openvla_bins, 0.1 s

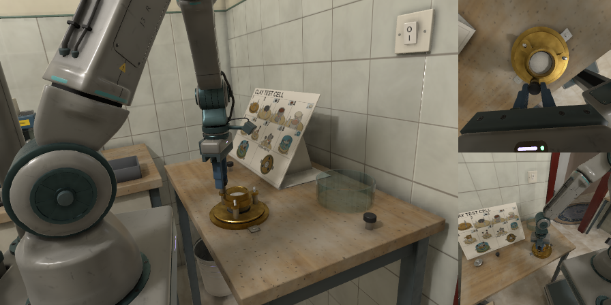R -20 76 749, 9 95 30, -28 31 -91, 24. Base. Camera 372, -9 -95 -30

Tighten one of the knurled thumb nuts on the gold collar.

128 128 128 132 171 141 0 128 128 128
